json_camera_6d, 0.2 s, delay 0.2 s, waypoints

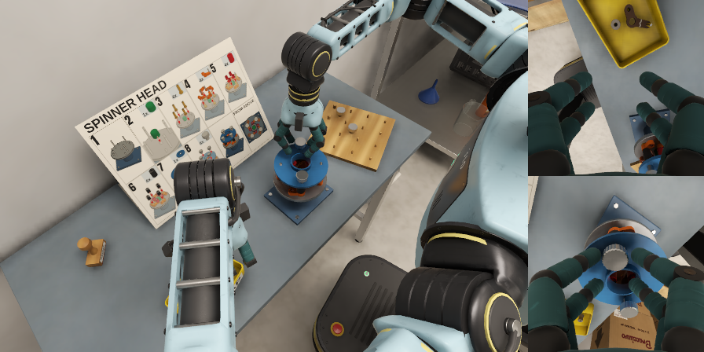R 81 -70 742, 3 63 78, 97 16 -17, 29, tips 19 -22 131, 19 23 131, -19 22 131, -19 -22 131. L -63 136 595, 5 56 83, -50 -70 50, 46, tips 19 31 131, 19 -31 131, -19 -32 131, -19 31 131. Base. Camera 739, -5 -56 -82
{"right": {"position": [0.081, -0.070, 0.742], "rotation": [0.226, -0.761, 0.608, 0.974, 0.157, -0.165], "gripper": 0.029, "thumb": [0.019, -0.022, 0.131], "index": [0.019, 0.023, 0.131], "middle": [-0.019, 0.022, 0.131], "ring": [-0.019, -0.022, 0.131]}, "left": {"position": [-0.063, 0.136, 0.595], "rotation": [-0.862, 0.441, -0.249, -0.504, -0.701, 0.504], "gripper": 0.046, "thumb": [0.019, 0.031, 0.131], "index": [0.019, -0.031, 0.131], "middle": [-0.019, -0.032, 0.131], "ring": [-0.019, 0.031, 0.131]}, "base": [0.000, 0.000, 0.000]}

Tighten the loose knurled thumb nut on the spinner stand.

{"right": {"position": [0.089, -0.066, 0.741], "rotation": [-0.280, -0.734, 0.619, 0.957, -0.263, 0.121], "gripper": 0.029, "thumb": [0.019, -0.022, 0.131], "index": [0.019, 0.022, 0.131], "middle": [-0.019, 0.022, 0.131], "ring": [-0.019, -0.022, 0.131]}, "left": {"position": [-0.062, 0.135, 0.595], "rotation": [-0.862, 0.441, -0.249, -0.504, -0.701, 0.504], "gripper": 0.046, "thumb": [0.019, 0.031, 0.130], "index": [0.019, -0.032, 0.131], "middle": [-0.019, -0.032, 0.131], "ring": [-0.019, 0.032, 0.131]}, "base": [0.000, 0.000, 0.000]}
